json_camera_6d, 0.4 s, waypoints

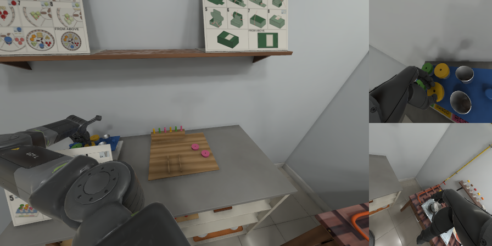R 428 85 13, -1 81 58, 77 -37 52, 96, tips 15 -12 123, 21 106 124, 4 106 125, -13 107 122, -28 104 102. L -590 121 755, 0 81 58, 82 34 -47, 19, tips 15 -30 124, 23 -63 125, 6 -64 125, -10 -40 66, -22 -39 59. Base. Head 50 35. Camera 664, 0 -81 -58
{"right": {"position": [0.428, 0.085, 0.013], "rotation": [-0.638, -0.451, 0.624, 0.770, -0.368, 0.521], "gripper": 0.096, "thumb": [0.015, -0.012, 0.123], "index": [0.021, 0.106, 0.124], "middle": [0.004, 0.106, 0.125], "ring": [-0.013, 0.107, 0.122], "little": [-0.028, 0.104, 0.102]}, "left": {"position": [-0.590, 0.121, 0.755], "rotation": [0.575, -0.478, 0.664, 0.818, 0.336, -0.466], "gripper": 0.019, "thumb": [0.015, -0.030, 0.124], "index": [0.023, -0.063, 0.125], "middle": [0.006, -0.064, 0.125], "ring": [-0.010, -0.040, 0.066], "little": [-0.022, -0.039, 0.059]}, "base": [0.000, 0.000, 0.000], "head": [0.880, 0.619]}

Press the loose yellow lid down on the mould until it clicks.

{"right": {"position": [0.429, 0.086, 0.012], "rotation": [-0.638, -0.452, 0.623, 0.770, -0.368, 0.521], "gripper": 0.096, "thumb": [0.015, -0.012, 0.123], "index": [0.021, 0.106, 0.124], "middle": [0.004, 0.106, 0.125], "ring": [-0.013, 0.107, 0.122], "little": [-0.028, 0.104, 0.102]}, "left": {"position": [-0.589, 0.132, 0.763], "rotation": [0.575, -0.478, 0.665, 0.818, 0.336, -0.466], "gripper": 0.020, "thumb": [0.015, -0.029, 0.125], "index": [0.023, -0.065, 0.126], "middle": [0.006, -0.064, 0.125], "ring": [-0.010, -0.041, 0.066], "little": [-0.021, -0.039, 0.060]}, "base": [0.000, 0.000, 0.000], "head": [0.879, 0.619]}
